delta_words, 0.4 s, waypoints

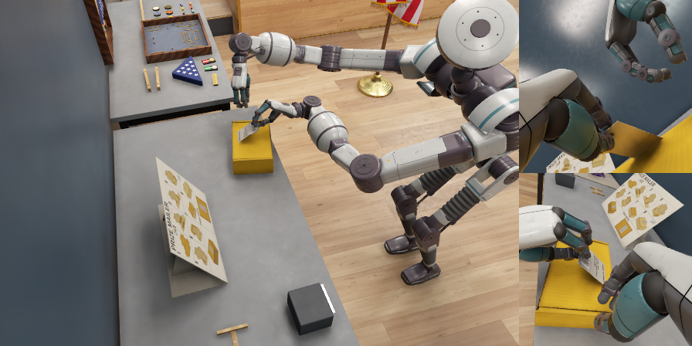R -86 1128 1511, 13 99 -5, -29 -1 -96, 15, tips 22 40 153, 30 76 154, 6 76 154. L -34 1148 1383, -75 51 -42, 54 84 5, 0, tips 21 -50 153, 30 -66 155, 6 -67 153. Base. Camera 1303, -1 72 69, 100 2 0

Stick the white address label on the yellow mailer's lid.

R right 4 down 11 near 50t500499500i500500500m500500501 L right 15 down 26 tipright 3t500491497i499508497m500504498 B500500500
